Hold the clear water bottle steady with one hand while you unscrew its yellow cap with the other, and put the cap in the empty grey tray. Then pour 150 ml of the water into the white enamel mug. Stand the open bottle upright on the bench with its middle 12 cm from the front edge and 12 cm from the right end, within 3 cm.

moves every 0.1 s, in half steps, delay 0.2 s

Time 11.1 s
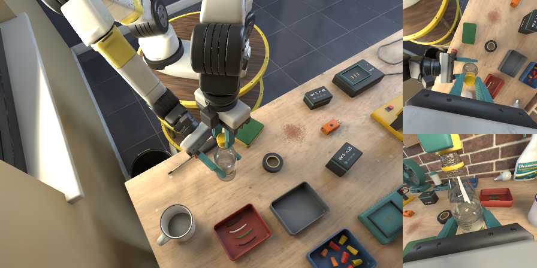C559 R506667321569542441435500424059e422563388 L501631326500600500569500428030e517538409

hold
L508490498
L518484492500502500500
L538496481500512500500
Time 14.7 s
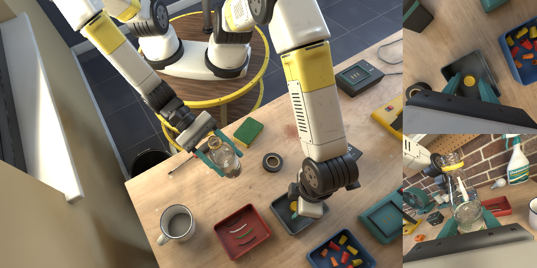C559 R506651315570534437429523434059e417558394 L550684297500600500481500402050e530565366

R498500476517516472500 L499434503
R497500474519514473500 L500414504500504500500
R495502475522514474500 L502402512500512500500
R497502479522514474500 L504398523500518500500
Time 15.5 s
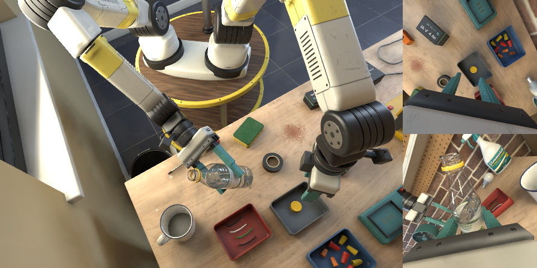C559 R505653303565527429435567465059e410569385 L551651302500600499466499406050e529553381

R498508480525510475500 L517424575500528500500
R497508483525510475500 L519432583502526499500
R496510481522508478500 L520438585503526501500
R498508485522506481500 L519444583503526501500
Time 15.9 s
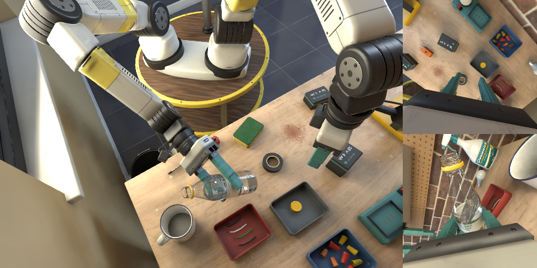C559 R505655298565527429447584485059e406576381 L555634317500600499446499416050e531544397

R499506489518504483500 L518450577500524500500
R498504492512504489500 L514460563500520500500
R497502495507502492500 L509472545502514499500
R499500498506502494500 L505484525
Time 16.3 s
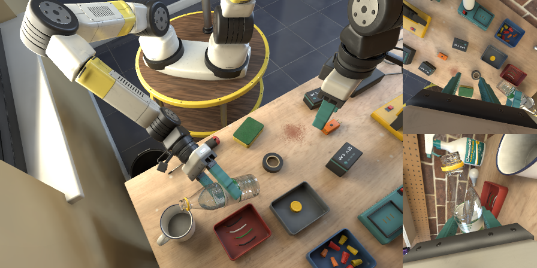C559 R504658294565529430459591500059e402582379 L559622334500600499431499427050e531538415

hold
L500496504501500502500
hold
L499498503500500500500
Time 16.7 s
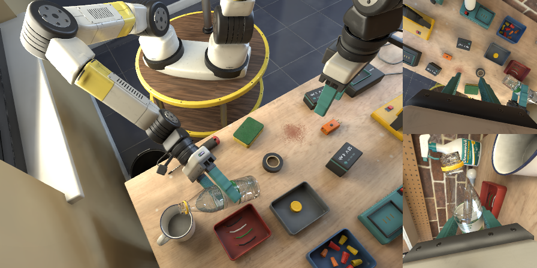C559 R504658293565530430462592504059e401584378 L560619338500600500428500430050e531537420

hold
L497500502
R497496504 L495498503
hold
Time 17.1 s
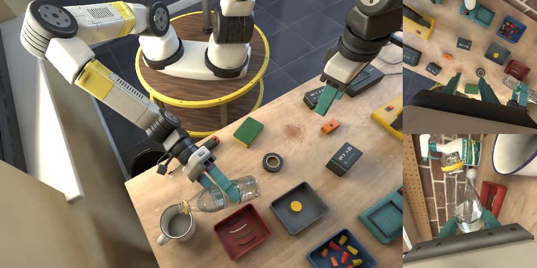C559 R504658294565530430462592503059e401584378 L561619338500600500428500431050e531537420

hold
hold
R500500504502500495500
R500502504505500488500
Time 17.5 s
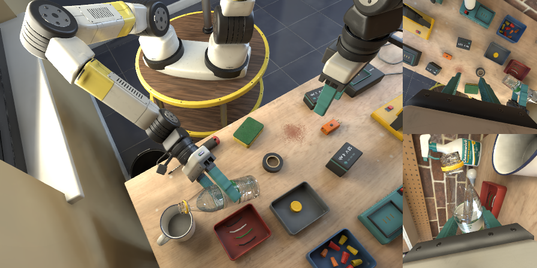C559 R504658294565530430462592503059e401584378 L560619338500600500428500431050e531537420

R499502503505500484500
R498504501506500483500
R499502503508500482500
R500500504507500480500
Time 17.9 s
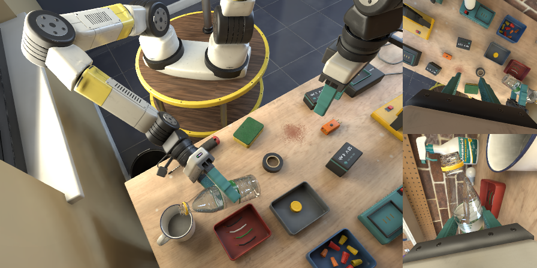C559 R505659294568526431470595506059e397589377 L560619338500600500428500431050e531537420

R499500503507500480500
R499498503506498483500
R500492504506498485500
R500488504504500486500e487524501
